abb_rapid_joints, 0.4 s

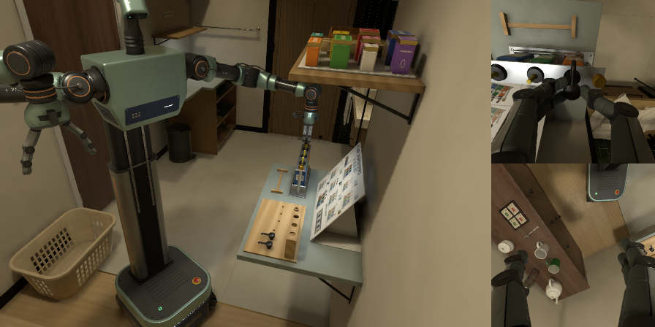R joints 27 99 126 -67 106 127, 331 -394 490, 0 0 -100, 0 100 0, 126, tips 0 -75 146, 12 74 147, -12 74 147. L joints 0 73 73 74 -85 -78, 395 663 207, 0 0 -100, -47 88 0, 14, tips 0 16 144, 12 -13 146, -12 -16 146. Torso joints 837. Base. Camera 1116 -590 882, -58 64 -51, 73 68 3
T_ROB_R: MoveAbsJ [26.6,99.4,125.9,-66.6,106.1,127.1], vmax, fine, tool0;
T_ROB_R: g_MoveTo 126.1;
T_ROB_R: Set_thumb [0.0,-74.9,145.6];
T_ROB_R: Set_index [11.5,73.6,146.7];
T_ROB_R: Set_middle [-11.5,73.6,146.7];
T_ROB_L: MoveAbsJ [0.4,73.5,72.6,74.3,-85.3,-78.5], vmax, fine, tool0;
T_ROB_L: g_MoveTo 13.8;
T_ROB_L: Set_thumb [0.0,16.4,144.1];
T_ROB_L: Set_index [11.5,-13.2,146.3];
T_ROB_L: Set_middle [-11.5,-15.7,146.1];
Set_torso [836.9];
Set_base [0.0,0.0,0.0];

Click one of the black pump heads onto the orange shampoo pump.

T_ROB_R: MoveAbsJ [26.3,100.0,125.9,-66.4,105.5,126.9], vmax, fine, tool0;
T_ROB_L: MoveAbsJ [1.1,71.7,71.6,72.4,-85.1,-79.3], vmax, fine, tool0;
T_ROB_L: g_MoveTo 0.0;
T_ROB_L: Set_thumb [0.0,-6.6,133.0];
T_ROB_L: Set_index [11.5,5.8,137.3];
T_ROB_L: Set_middle [-11.5,4.3,137.1];
Set_base [-0.1,0.0,0.0];
